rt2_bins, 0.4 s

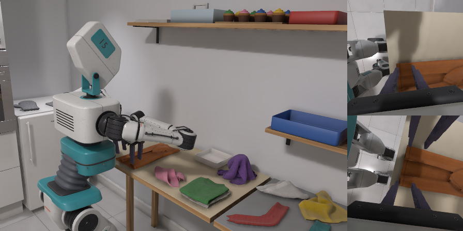R 290 -63 834, 10 17 -98, 99 10 12, 44. L 298 87 839, 10 -11 -99, 99 13 9, 43. Base. Camera -621 -1211 1514, 69 67 -28, 70 -71 4

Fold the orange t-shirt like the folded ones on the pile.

0 129 129 120 130 131 109 168 120 120 115 132 124 106 168 128 128 128
